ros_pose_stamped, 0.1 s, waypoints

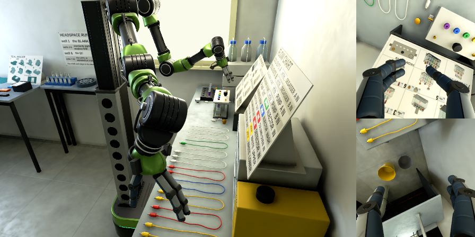R 341 -879 322, 17 -27 -95, 91 -33 26, 126, tips 0 -75 146, 12 74 147, -12 74 147. L 574 169 291, 42 -10 -90, -15 97 -18, 42, tips 0 30 145, 12 -29 146, -12 -29 146. Base. Camera 458 -1247 757, -13 87 -47, 99 13 -3
right_pose: {position: {x: 0.3414, y: -0.8787, z: 0.3222}, orientation: {x: 0.816, y: 0.556, z: -0.006, w: 0.161}}
right_gripper: {position: 0.1261}
right_thumb: {thumb_x: 0.0000, thumb_y: -0.0748, thumb_z: 0.1456}
right_index: {index_x: 0.0115, index_y: 0.0736, index_z: 0.1467}
right_middle: {middle_x: -0.0115, middle_y: 0.0736, middle_z: 0.1467}
left_pose: {position: {x: 0.5744, y: 0.1687, z: 0.2908}, orientation: {x: -0.093, y: 0.970, z: -0.074, w: 0.210}}
left_gripper: {position: 0.0419}
left_thumb: {thumb_x: 0.0000, thumb_y: 0.0300, thumb_z: 0.1451}
left_index: {index_x: 0.0115, index_y: -0.0287, index_z: 0.1464}
left_middle: {middle_x: -0.0115, middle_y: -0.0292, middle_z: 0.1464}
base: {forward: 0.0000, left: 0.0000, turn_left: 0.000}

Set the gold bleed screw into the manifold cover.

right_pose: {position: {x: 0.3415, y: -0.8788, z: 0.3219}, orientation: {x: 0.815, y: 0.556, z: -0.006, w: 0.161}}
left_pose: {position: {x: 0.5695, y: 0.1536, z: 0.2455}, orientation: {x: -0.027, y: 0.992, z: -0.043, w: 0.112}}
left_gripper: {position: 0.0416}
left_thumb: {thumb_x: 0.0000, thumb_y: 0.0301, thumb_z: 0.1450}
left_index: {index_x: 0.0115, index_y: -0.0280, index_z: 0.1463}
left_middle: {middle_x: -0.0115, middle_y: -0.0294, middle_z: 0.1464}
base: {forward: -0.0001, left: 0.0001, turn_left: 0.000}
